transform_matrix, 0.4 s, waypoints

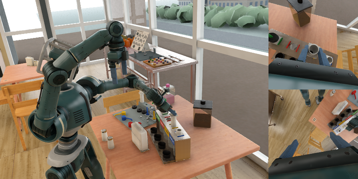R 406 -94 1466, 0 0 -100, 0 100 0, 110. L 569 312 1080, 51 42 -75, 64 -77 0, 34. Base. Camera 788 -996 1804, -31 87 -38, 95 30 -8
right matrix: -1.000 0.000 0.001 0.406 0.000 1.000 0.001 -0.094 -0.001 0.001 -1.000 1.466; gripper: 0.110
left matrix: 0.578 0.636 0.511 0.569 0.477 -0.772 0.421 0.312 0.662 0.000 -0.749 1.080; gripper: 0.034
base: 0.000 0.000 0.000

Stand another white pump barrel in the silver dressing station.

right matrix: -1.000 0.000 0.001 0.406 0.000 1.000 0.000 -0.094 -0.001 0.000 -1.000 1.466
left matrix: 0.580 0.636 0.510 0.568 0.476 -0.772 0.421 0.312 0.661 -0.002 -0.750 1.024; gripper: 0.032
